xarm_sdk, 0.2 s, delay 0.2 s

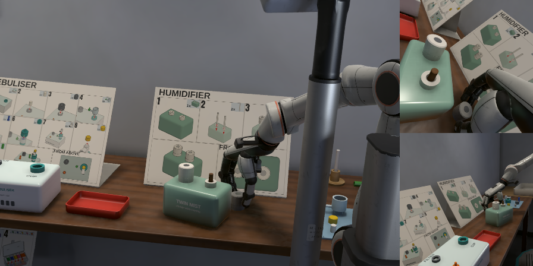R 471 231 37, 0 -1 -100, 87 49 0, 48, tips 21 31 177, 34 101 178, 9 101 178, -14 59 83, -32 58 75. Camera -992 379 688, 95 -2 -31, -1 -100 5
arm.set_servo_cartesian([471.3, 231.5, 36.9, -179.8, 0.4, 119.4])
arm.set_gripper_position(302)
arm.move_thumb(20.8, 31.1, 176.6)
arm.move_index(33.6, 100.6, 178.0)
arm.move_middle(9.0, 100.9, 178.3)
arm.move_ring(-14.0, 59.3, 82.7)
arm.move_little(-31.5, 57.7, 74.9)

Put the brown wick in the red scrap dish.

arm.set_servo_cartesian([471.2, 231.7, 45.6, -179.8, 0.4, 119.4])
arm.set_gripper_position(305)
arm.move_thumb(20.9, 31.3, 176.5)
arm.move_index(33.4, 101.6, 178.0)
arm.move_middle(8.9, 101.8, 178.3)
arm.move_ring(-13.9, 55.1, 91.1)
arm.move_little(-30.0, 55.1, 84.8)
